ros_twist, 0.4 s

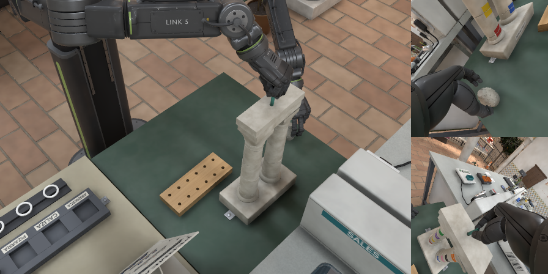R 663 -32 389, 0 -1 -100, 95 32 0, 0, tips 13 31 104, 13 47 105, 5 38 53, -9 36 47, -18 35 42. L 612 192 52, 0 0 -100, -86 51 0, 56, tips 13 -5 105, 20 -73 106, 6 -74 105, -8 -34 55, -18 -33 50. Base. Camera 998 -637 1067, -42 48 -77, 76 66 0

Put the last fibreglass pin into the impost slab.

right_twist: {linear: {x: -0.002, y: 0.001, z: -0.020}, angular: {x: 0.00, y: 0.00, z: 0.00}}
right_gripper: {position: 0.000}
right_thumb: {thumb_x: 0.000, thumb_y: 0.000, thumb_z: 0.000}
right_index: {index_x: 0.000, index_y: 0.000, index_z: 0.000}
right_middle: {middle_x: 0.000, middle_y: 0.000, middle_z: 0.000}
right_ring: {ring_x: 0.000, ring_y: 0.000, ring_z: 0.000}
right_little: {little_x: 0.000, little_y: 0.000, little_z: 0.000}
left_twist: {linear: {x: -0.001, y: 0.001, z: -0.022}, angular: {x: 0.00, y: 0.00, z: 0.00}}
left_gripper: {position: 0.056}
left_thumb: {thumb_x: 0.000, thumb_y: 0.000, thumb_z: 0.000}
left_index: {index_x: 0.000, index_y: 0.000, index_z: 0.000}
left_middle: {middle_x: 0.000, middle_y: 0.000, middle_z: 0.000}
left_ring: {ring_x: 0.000, ring_y: 0.000, ring_z: 0.000}
left_little: {little_x: 0.000, little_y: 0.000, little_z: 0.000}
cmd_vel: {linear: {x: 0.000, y: 0.000}, angular: {z: 0.000}}
